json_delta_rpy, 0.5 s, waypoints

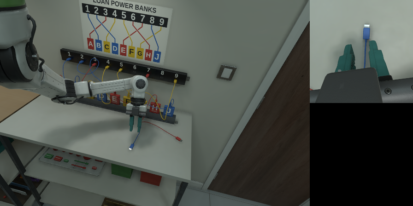R 630 -232 959, -43 -11 -89, -12 99 -6, 27. Base. Camera 53 -379 1549, 81 10 -58, 21 -97 13

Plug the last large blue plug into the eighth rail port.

{"arm": {"position": {"x": -12.5, "y": -2.2, "z": -39.3}, "rotation": {"roll": 4.3, "pitch": -5.6, "yaw": -13.9}}}
